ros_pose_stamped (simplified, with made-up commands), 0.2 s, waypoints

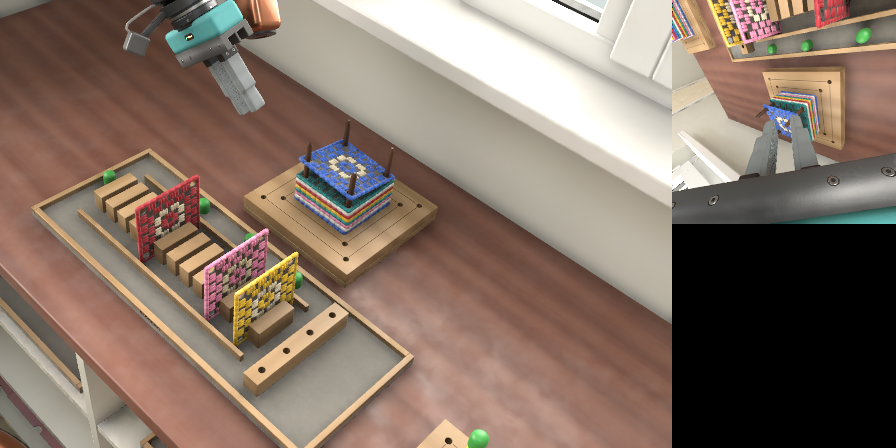R 626 -172 991, 5 -65 -76, 12 76 -64, 16. Camera -34 -667 1593, 64 33 -70, 55 -83 11
pose: {position: {x: 0.6263, y: -0.1719, z: 0.9909}, orientation: {x: 0.050, y: 0.936, z: -0.345, w: 0.046}}
gripper: {position: 0.0162}

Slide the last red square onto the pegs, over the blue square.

pose: {position: {x: 0.5916, y: -0.1663, z: 0.9832}, orientation: {x: 0.060, y: 0.966, z: -0.245, w: 0.057}}
